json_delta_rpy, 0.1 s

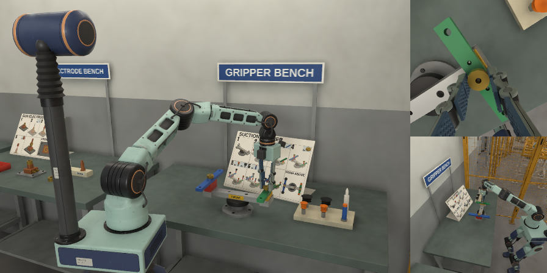R 500 -419 993, 3 0 -100, -53 -85 -2, 30. Base. Camera -952 -464 1581, 95 20 -25, 20 -98 -3

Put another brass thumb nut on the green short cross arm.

{"arm": {"rotation": {"roll": 0.0, "pitch": -0.1, "yaw": -0.2}, "grip": 0.14}}
